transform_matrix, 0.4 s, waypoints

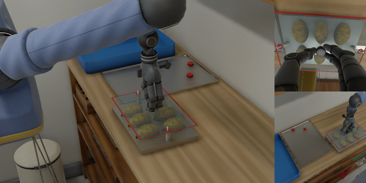R 574 -179 97, 0 0 -100, 1 -100 0, 19, tips 0 -22 177, 15 18 178, -15 22 178. Base. Camera 68 -1606 958, 27 84 -47, 94 -33 -6
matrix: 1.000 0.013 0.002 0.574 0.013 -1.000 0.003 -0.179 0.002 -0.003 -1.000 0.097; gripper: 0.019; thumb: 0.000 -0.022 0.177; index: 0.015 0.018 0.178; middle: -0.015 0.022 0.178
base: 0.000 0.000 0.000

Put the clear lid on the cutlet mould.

matrix: 1.000 0.012 0.002 0.574 0.012 -1.000 0.004 -0.179 0.002 -0.004 -1.000 0.096; gripper: 0.023; thumb: 0.000 -0.025 0.177; index: 0.015 0.021 0.178; middle: -0.015 0.025 0.178
